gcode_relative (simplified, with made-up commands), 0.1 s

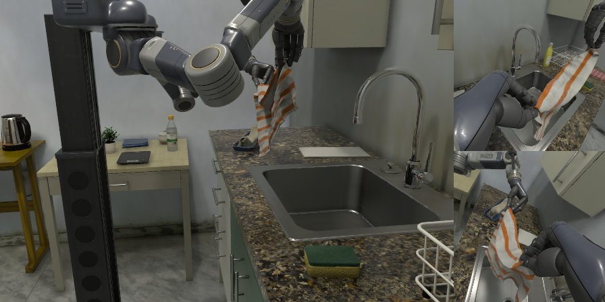R 465 -149 1287, 0 21 -98, 35 92 19, 0, tips 12 44 124, 21 49 125, 2 53 127, -13 47 122, -28 49 109. L 471 98 1192, -23 -71 -67, -89 43 -15, 0, tips 15 -39 125, 22 -51 126, 7 -47 125, -13 -46 122, -27 -49 109. Base. Camera 190 -1165 1334, 12 95 -27, 99 -13 -1

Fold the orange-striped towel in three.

T1 G91 G1 X0.5 Y-3.1 Z-7.3 A1.4 B2.0 C-3.0 S0.0
T2 G91 G1 X-0.4 Y1.8 Z10.3 A1.5 B-1.6 C1.7 S0.0
